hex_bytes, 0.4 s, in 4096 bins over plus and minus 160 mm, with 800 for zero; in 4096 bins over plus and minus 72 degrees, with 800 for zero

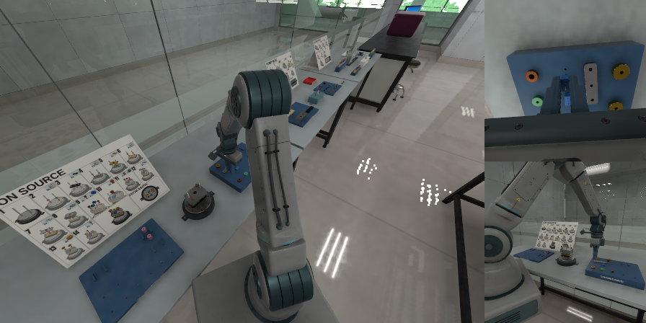R -57 615 561, 0 100 1, -79 0 62, 11. Base. Camera 698, 0 71 70, 100 0 0

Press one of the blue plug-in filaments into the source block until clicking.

B1F81852D800800800F2A800800800
